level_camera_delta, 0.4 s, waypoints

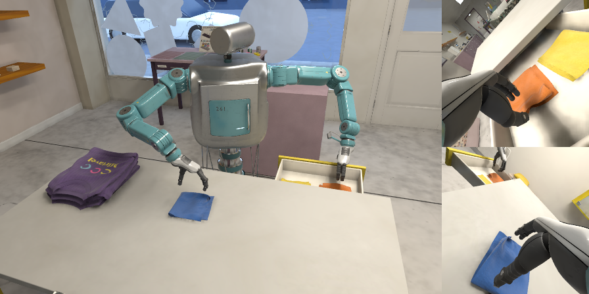R -143 741 1049, 0 100 0, 95 0 -30, 96, tips 15 -9 124, 21 102 125, 4 102 125. L 521 846 1237, 0 100 0, 33 0 94, 40, tips 15 -19 124, 21 -74 126, 4 -74 126. Base. Camera 1618, -2 48 88, 100 4 0

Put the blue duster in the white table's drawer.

R501502498500499499489t500511502i499494501m500496500 L500500500500500500501t500500500i500500500m500500500 B500500500
